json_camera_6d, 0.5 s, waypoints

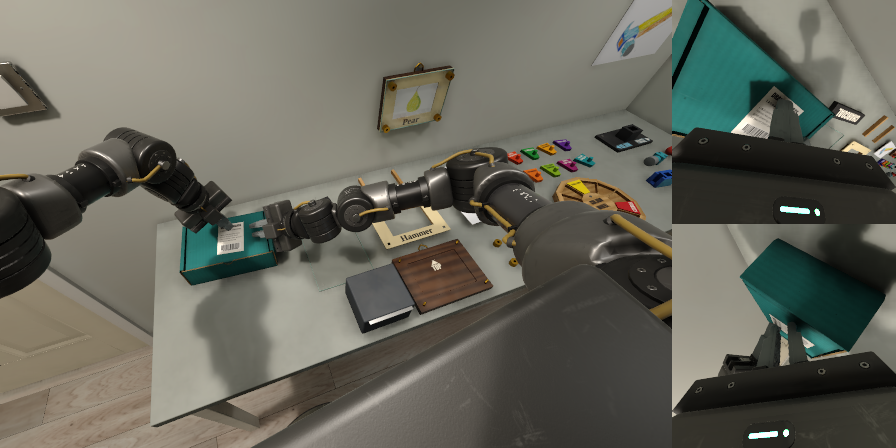R -200 14 732, -80 10 59, 25 95 19, 12. L -279 2 747, 22 43 88, 69 -71 17, 0. Base. Head -26 52. Camera 670, 0 -62 -78
{"right": {"position": [-0.200, 0.014, 0.732], "rotation": [0.540, -0.296, 0.788, 0.251, 0.950, 0.185], "gripper": 0.012}, "left": {"position": [-0.279, 0.002, 0.747], "rotation": [-0.692, -0.564, 0.451, 0.687, -0.707, 0.170], "gripper": 0.000}, "base": [0.000, 0.000, 0.000], "head": [-0.451, 0.899]}

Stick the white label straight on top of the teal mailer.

{"right": {"position": [-0.199, 0.017, 0.737], "rotation": [0.547, -0.299, 0.782, 0.261, 0.949, 0.180], "gripper": 0.013}, "left": {"position": [-0.298, 0.022, 0.731], "rotation": [-0.695, -0.560, 0.450, 0.685, -0.706, 0.180], "gripper": 0.000}, "base": [0.000, 0.000, 0.001], "head": [-0.450, 0.899]}
